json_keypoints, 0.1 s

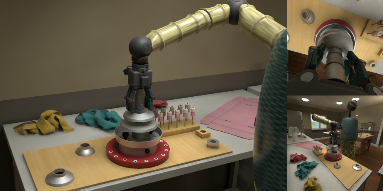R 675 -86 211, -1 1 -100, -49 -87 0, 65. Base. Camera -53 1019 715, 51 -79 -33, -84 -55 3
{"arm": {"points": [676.8, -87.0, 330.9, 695.9, -49.3, 210.8, 654.1, -123.2, 211.0]}, "base": [0.0, 0.0, 0.000]}

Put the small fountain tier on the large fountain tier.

{"arm": {"points": [677.2, -86.5, 337.1, 696.2, -48.7, 217.1, 654.4, -122.6, 217.2]}}
